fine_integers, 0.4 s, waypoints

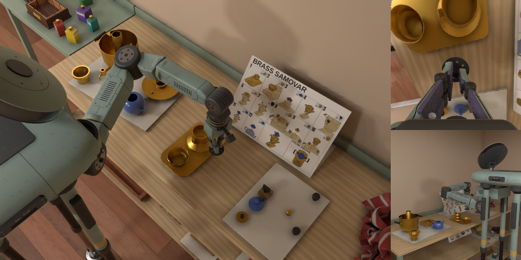R 607 -232 134, 0 -1 -100, 97 -25 0, 10. Base. Camera -11 -709 1311, 42 40 -81, 68 -74 -1
60699,-23170,13357,24785,19218,-56,1027,0,0,0

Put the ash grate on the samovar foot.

63898,-14100,11857,24179,20021,32,0,-4,-13,-2
